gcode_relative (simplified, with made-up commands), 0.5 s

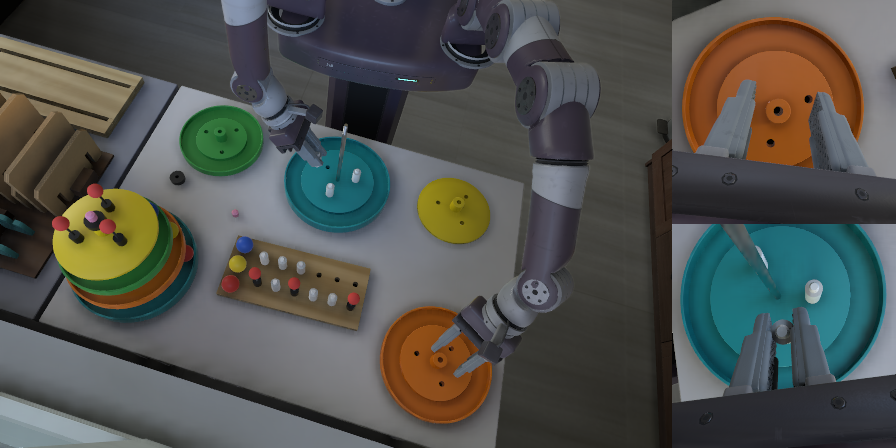R 311 -90 113, 7 57 -82, 99 -12 0, 17. L 681 220 111, 39 -33 -86, -65 -76 0, 46. Base. Camera 837 -24 887, -44 0 -90, -16 98 8

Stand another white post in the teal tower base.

T1 G91 G1 X-25.9 Y18.3 Z-36.4 A0.2 B0.1 C1.0 S9.4
T2 G91 G1 X0.1 Y0.1 Z-0.3
